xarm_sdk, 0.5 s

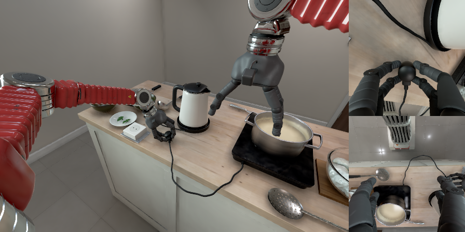R 464 86 320, 0 0 -100, 0 100 0, 126, tips 18 -74 147, 18 74 147, -18 74 147, -18 -74 147. L 579 395 34, 30 -36 -88, 57 -67 47, 25, tips 19 20 146, 18 -20 146, -18 -17 146, -18 17 146. Head 33 34. Camera 97 48 541, 70 45 -56, 54 -84 0
right.set_servo_cartesian([463.9, 86.1, 319.9, -180.0, -0.1, -180.0])
right.set_gripper_position(850)
right.move_thumb(18.4, -73.8, 146.7)
right.move_index(18.4, 73.6, 146.7)
right.move_middle(-18.4, 73.6, 146.7)
right.move_ring(-18.4, -73.6, 146.7)
left.set_servo_cartesian([578.6, 395.1, 33.9, 151.8, 0.2, 40.1])
left.set_gripper_position(166)
left.move_thumb(19.2, 20.4, 145.6)
left.move_index(18.4, -20.2, 146.4)
left.move_middle(-18.4, -17.4, 146.4)
left.move_ring(-18.4, 17.4, 145.9)
head.move(33.0, 33.7)

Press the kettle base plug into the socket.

right.set_servo_cartesian([463.8, 86.1, 320.1, -180.0, 0.0, -180.0])
left.set_servo_cartesian([578.5, 394.8, 33.8, 151.8, 0.2, 40.1])
left.set_gripper_position(393)
left.move_thumb(18.0, 37.2, 145.9)
left.move_index(18.4, -36.9, 146.0)
left.move_middle(-18.4, -36.7, 146.1)
left.move_ring(-18.4, 37.3, 146.7)
